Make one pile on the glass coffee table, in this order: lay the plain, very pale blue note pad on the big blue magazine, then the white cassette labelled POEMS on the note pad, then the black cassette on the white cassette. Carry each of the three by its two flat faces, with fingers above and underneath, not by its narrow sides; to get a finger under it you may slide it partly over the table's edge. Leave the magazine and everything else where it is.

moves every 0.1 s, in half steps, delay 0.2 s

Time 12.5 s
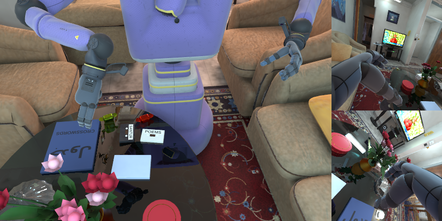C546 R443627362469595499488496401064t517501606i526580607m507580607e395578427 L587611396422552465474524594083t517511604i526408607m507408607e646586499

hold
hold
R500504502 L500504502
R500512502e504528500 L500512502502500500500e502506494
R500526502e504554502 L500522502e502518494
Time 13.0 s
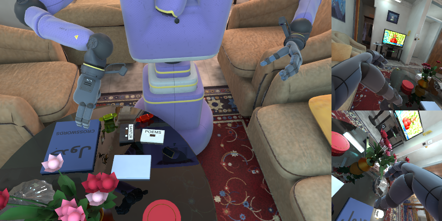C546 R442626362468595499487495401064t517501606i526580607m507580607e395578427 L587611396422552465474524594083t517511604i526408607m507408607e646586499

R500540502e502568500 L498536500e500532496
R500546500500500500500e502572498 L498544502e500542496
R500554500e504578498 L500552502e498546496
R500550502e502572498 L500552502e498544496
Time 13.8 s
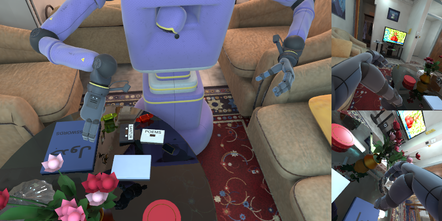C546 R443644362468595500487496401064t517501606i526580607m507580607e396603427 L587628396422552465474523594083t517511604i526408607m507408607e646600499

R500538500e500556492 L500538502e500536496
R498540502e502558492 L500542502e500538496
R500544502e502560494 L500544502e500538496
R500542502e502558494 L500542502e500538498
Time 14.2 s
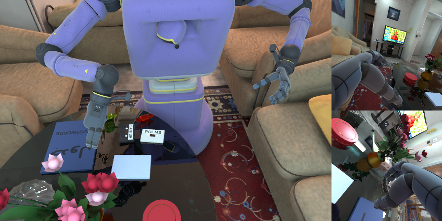C546 R443652362468595500487496401064t517501606i526580607m507580607e395616427 L587636395422552466474523594083t517511604i526408607m507408607e646609499

R500540502e502558494 L500538504e500536498
R500538502e504560494 L500538504e500534498
R500538502e504560494 L500538502e500534496
R500536502e504560494 L500536502e500534496
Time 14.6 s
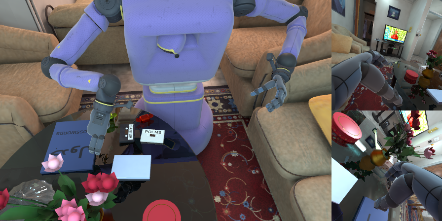C546 R443662362468595500487496401064t517501606i526580607m507580607e395629426 L587647396422553466474523594083t517511604i526408607m507408607e646617499

R498530502e506562494 L500530502e498532498
R500520502e508554494 L498520504e500526500
R500508504498500500500e510538498 L500508504498500500500e498512500
Re508516502 Le500502498
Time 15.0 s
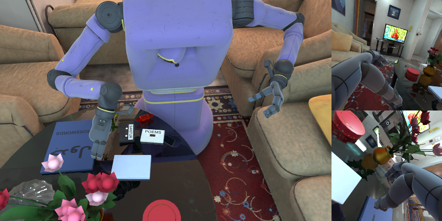C546 R442668362468595500487496401064t517501606i526580607m507580607e396643425 L587653396422553466474523594083t517511604i526408607m507408607e645625499

hold
R500504500
hold
R500504500
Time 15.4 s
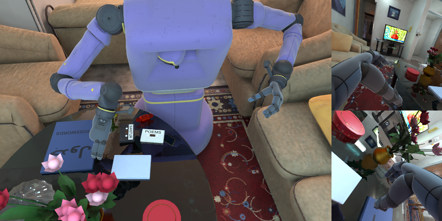C546 R442669362468595499487495401064t517501606i526580607m507580607e397648426 L587654396422552465474524594083t517511604i526408607m507408607e645626500

R500524502
R500552502
R500580502
R500596504
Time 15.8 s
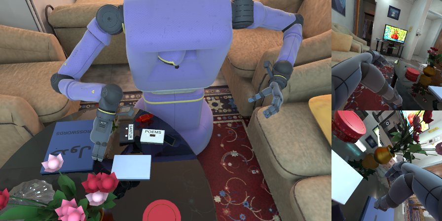C546 R443673362468595499487495401064t517501606i526580607m507580607e397648426 L587654396422552465474524594083t517511604i526408607m507408607e645626500

R500596504
R502584502
R508562500
R518540499500498498500e516512495
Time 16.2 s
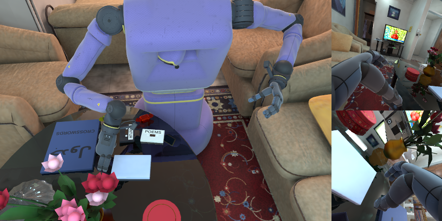C546 R443690362468595499487495401064t517501606i526580607m507580607e398654432 L587654396422552465474524594083t517511604i526408607m507408607e645626500

R524520491500492500500
R529508483500484500500
R537502478500476500500
R549502476500470500500
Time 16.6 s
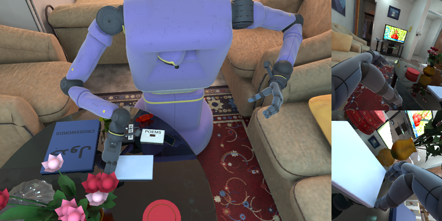C546 R447699360468595498491495400064t516501606i526580607m507580607e402657432 L587654396422552465474524594083t517511604i526408607m507408607e645626500

R561500476500466498500
R569500479500462498500
R575502485498462500500
R576500493498462500500e527498471
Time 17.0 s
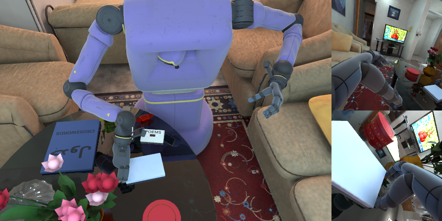C546 R459699355470595491515496401064t516501606i526580607m507580607e406657427 L587654396422552465474524594083t517511604i526408607m507408607e645626500

R580500503500462500500e527498473
R584500511500462498500e531502477
R583502525500464498500e531506483
R581502535500466500500e529506487
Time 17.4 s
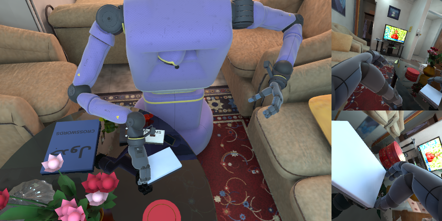C546 R476699354474595482543495410064t517500606i526580607m507580607e412658422 L587654396422552465474524594083t517511604i526408607m507408607e645626500

R570500539500470500500
R558500540500476498500
R546502538500482498500
R533502531500488500500
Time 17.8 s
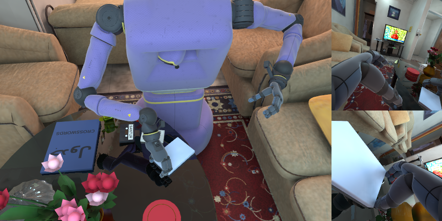C546 R493699361479595477563495423064t517500606i526580607m507580607e418659419 L587654396422552465474524594083t517511604i526408607m507408607e645626500

R519500523500492500500
R509500512
hold
R500502502
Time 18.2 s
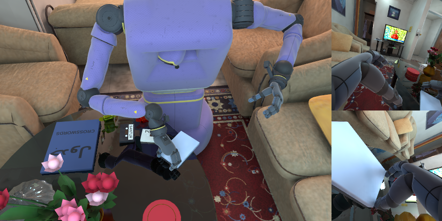C546 R500699366481595475570495428064t517500606i526580607m507580607e421661420 L587654396422552465474524594083t517511604i526408607m507408607e645626500

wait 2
R506502510500498500500
R511502516500494500500
R511500518500494500500
R509496514500496500500
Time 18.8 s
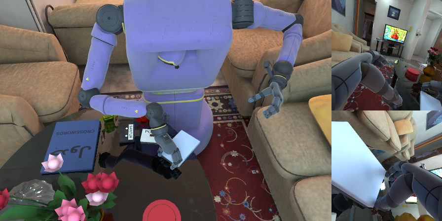C546 R501700368481595475570495429064t517500606i526580607m507580607e421661420 L587654396422552465474524594083t517511604i526408607m507408607e645626500

R502478504
R496458496500498500500t500501500i500499500
R502452502506490504500m500499500e499472468
R511460514514480511500
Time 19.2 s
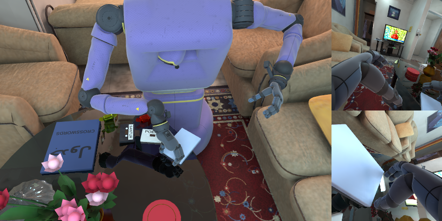C546 R502697370482595475572495431064t517500606i526580607m507580607e422661420 L587654396422552465474524594083t517511604i526408607m507408607e645626500

R515476521517474515500t500505500i500496500m500498500
R519492525517472515500t500501500i500499500m500499500
R519498525517474515500t500506500i500496500m500498500
R519498523515474517500t500501500i500499500m500499500
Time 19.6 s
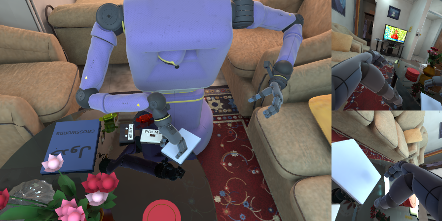C546 R505689373478596481582508443059t517503606i526578607m507578607e423656413 L587654396422552465474524594083t517511604i526408607m507408607e645626500

R521500523515472519500t500504500i500497500m500498500
R521500525515472521500t500501500i500499500m500499500
R519500525513474521500t500499500i500499500m500499500
R519500525511474520500t500499500
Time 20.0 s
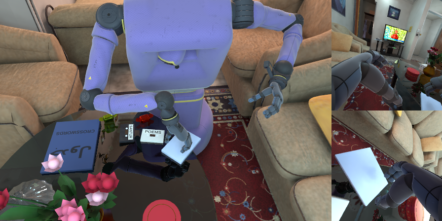C546 R509688378468594487590525463054t517506606i526576607m507576607e429652407 L587654396422552465474524594083t517511604i526408607m507408607e645626500

R521498527509474520500i500499500m500499500
R521500527509474522500
R521500527509474522500t500505500i500497500m500498500
R521500527507474522500t500502500m500497500
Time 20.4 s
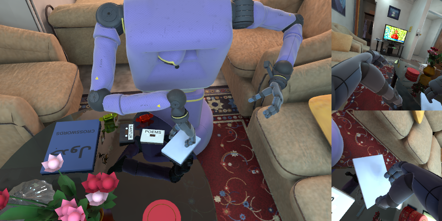C546 R514688383456589487589542484054t517506606i526576607m507576607e439649402 L587654396422552465474524594083t517511604i526408607m507408607e645626500

R521500527505474524500t500506500i500495500
R521500527503474524500t500499500i500499500m500499500
R521500529501474524500t500504500i500497500m500499500
R521500529501474524500t500500499i500499500 L498500502
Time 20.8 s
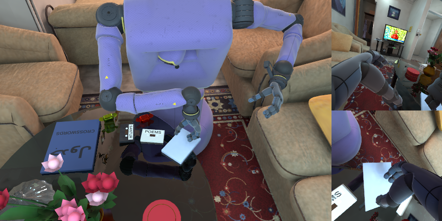C546 R517688388445582482583556502048t517509606i526573607m507573607e450646400 L587654396422552465474524594083t517511604i526408607m507408607e645626500

R521500529499474524500t500504500i500496500m500498500e558472492
R521502529497474524500t499500500i500499500m500499500e558464490
R521502529495476524500t500499500i500499500m500499500e558472500
R521502529493476524500t500501500i500499500
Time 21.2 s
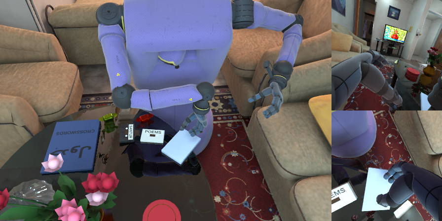C546 R522687394435570471569570518044t517511605i526571607m507571607e463642399 L587654396422552465474524594083t517511604i526408607m507408607e645627500

R519502529493474524500t501500500m500499500
R519504529491474524500
R517510527489474522500t500504500i500496500m500498500e549504526
R513520525487474521500t500501500i500499500m500499500e543518534
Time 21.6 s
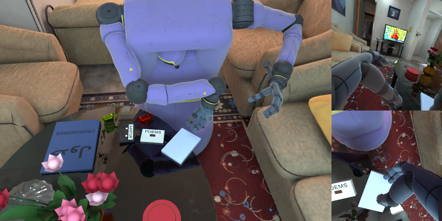C546 R527687401431554453547584527043t517512605i526570607m507570607e476638400 L587654396422552465474524594083t517511604i526408607m507408607e645627500

R509534520487476521500i500499500m500499500e536526538
R507544516485476519500e530530539
R504552510483476517500e520536543
R500554506485478513500e512540543
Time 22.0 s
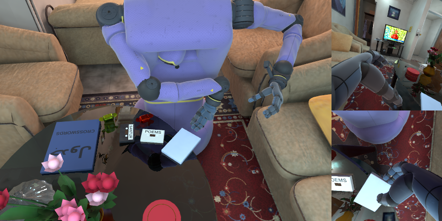C546 R530692405433537435527593525040t517513605i526568607m507568607e485641408 L587654396422552465474524594083t517511604i526408607m507408607e645627500

R500538504490486510500e505530530
R500518504496494504500e501516514
R498506502e498506504
R498502502500498500500
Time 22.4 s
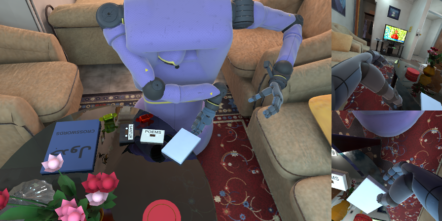C546 R531701405440524424515597519040t517513605i526568607m507568607e489649416 L587654396422552465474524594083t517511604i526408607m507408607e645627500

hold
R500502500
R498502500
hold
hold
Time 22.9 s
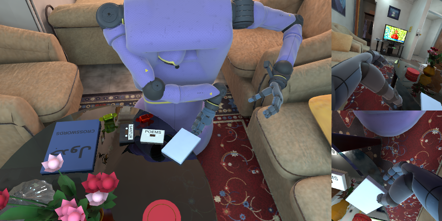C546 R531701406441524423514597519040t517513605i526568607m507568607e488650417 L587654396422552465474524594083t517511604i526408607m507408607e645627500

hold
R498500500
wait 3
R487502487t500502500i500498500m500499500e484506493
R475504473500502500500t500510499i500493498m500496499e470514489
R471504467t500504500i500495500m500495500e466516491
R475502469t501511498i500491498m500495499e468514493
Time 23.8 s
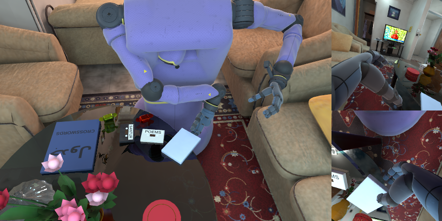C546 R529701403440524423514597519038t517514605i526568607m507568607e487650416 L587654396422552465474524594083t517511604i526408607m507408607e645627500

R485502481t500499500i500499500m500499500
Rt500508499i500494499m500497500
R498500500t499496501i500501501m500501501
hold
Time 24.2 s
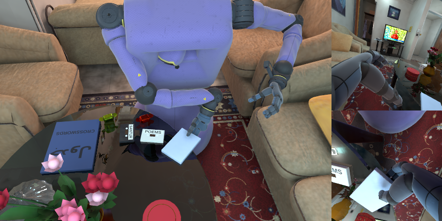C546 R525702398440524424514597519024t518522604i526561606m507561606e481654415 L587654396422552465474524594083t517511604i526408607m507408607e645627500

Rt500501500i500498500m500499500
Rt501510498i500493498m500496499e498506506
R500500502t500503500i500496500m500496500
Rt500508498i500494498m500497499e498508508
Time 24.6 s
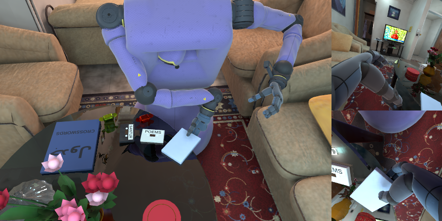C546 R525702398440524424514597519023t517521605i526561606m507561606e481653415 L587654396422552465474524594083t517511604i526408607m507408607e645627500

Rt501516494i500488495m500495498
Rt502520493i500485494m500494498
Rt501510497i500491497m500497499
Rt502517493i500486494m500494498
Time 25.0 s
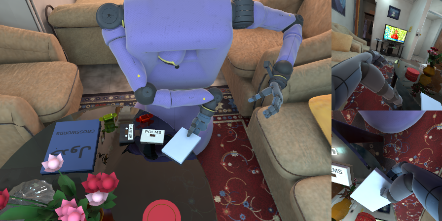C546 R525702398440524424514597519010t517530603i526556605m507556605e480655416 L587654396422552465474524594083t517511604i526408607m507408607e645627500

Rt502519492i500484493m500493498e498506504
Rt503523489i500482491m500492497
Ri500481491m500492497e498508508
Rt504527487i500478489m500488496
hold
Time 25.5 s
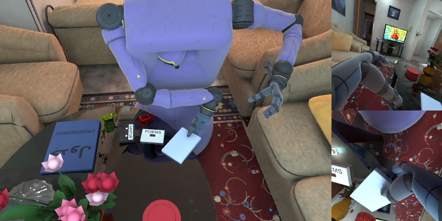C546 R525702398440524424514597519009t517530603i526555605m507555605e480656417 L587654396422552465474524594083t517511604i526408607m507408607e645627500

Ri500478489m500488496
hold
hold
R500486500500500498500e501486486
R500462500e506452454
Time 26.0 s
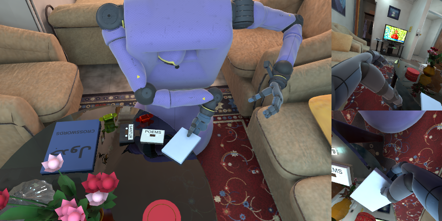C546 R525702398440524424514597519009t517530604i526555606m507555606e480657418 L587654396422552465474524594083t517511604i526408607m507408607e645627500

R492440500500502500500e511416428
R480424499500504500500t504529485i500479489e507396422
R456430498502510500500e485406429
R424454495502518498500e452432440
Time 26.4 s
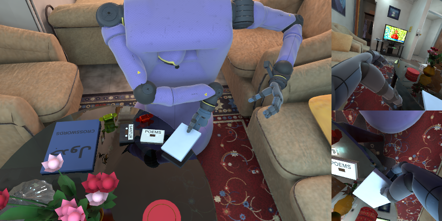C546 R524692398440524424515597519009t517529604i526554605m507554605e481648409 L587654396422552465474524594083t517511604i526408607m507408607e645627500

R402474492502522498500e424458449
R392484492504524496500e412470456
R390490493504524496500e410460460
R392492492502524496500e415440464
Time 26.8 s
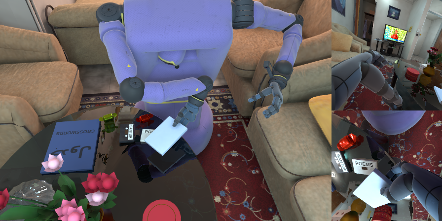C546 R507682397431527432519596519009t517529604i526554605m507554605e472632396 L587654396422552465474524594083t517511604i526408607m507408607e645627500

R392492492502524498500e417432471
R390492493504524498500e405452484
R392492494504524496500e388480499
R392492492502524496500
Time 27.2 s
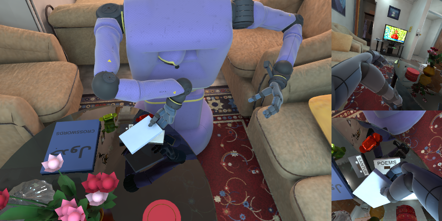C546 R483680395421530446525595517009t517529604i526554605m507554605e453621388 L587654396422552465474524594083t517511604i526408607m507408607e645626500

R392492492502524496500
R392492492502524496500
R392492492502522496500
R392492494502522496500
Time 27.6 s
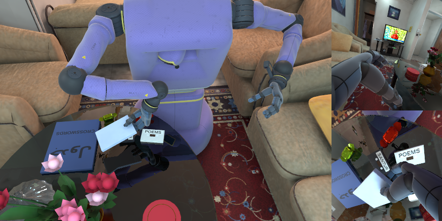C546 R459678394414534462531594514009t517529604i526554605m507554605e427617390 L587654396422552465474524594083t517511604i526408607m507408607e645626500

R392490494500522496500
R394492492500524496500e405470564
R394492492500524496500e415472569
R392494492502522498500e421478575
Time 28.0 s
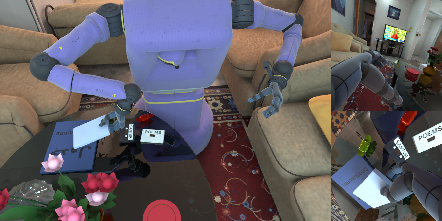C546 R435676392410538477537592509009t517529604i526554605m507554605e402611401 L587654396422552465474524594083t517511604i526408607m507408607e645626500

R410508494502518498500e445490562
R440532498500512498500
R470540499500506500500
R490528500
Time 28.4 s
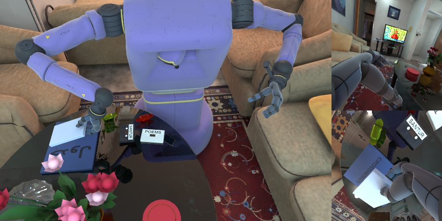C546 R414677391409541492540591504009t517529604i526554605m507554605e386607417 L587654396422552465474524594083t517511604i526408607m507408607e645626500

R500512500498500500500
hold
R500500502
hold
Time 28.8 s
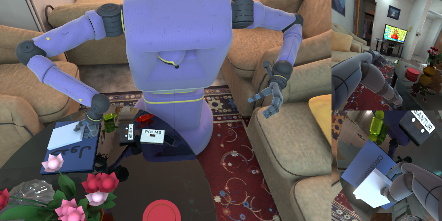C546 R412682391409541493541591503009t517529604i526554605m507554605e385609418 L587654396422552465474524594083t517511604i526408607m507408607e645626500

hold
hold
hold
R502500502
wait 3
R504518500
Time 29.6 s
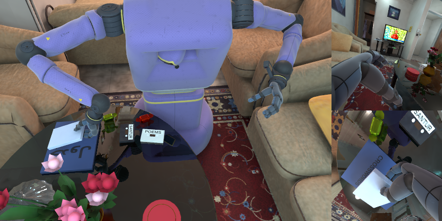C546 R412682391409541493541591503009t517529604i526554605m507554605e385609418 L587654396422552465474524594083t517511604i526408607m507408607e645626500

R508534498500502500500
R508536500500502496500
R506530500500500492500
R502524500501500486500t503529485i500480490m500490496
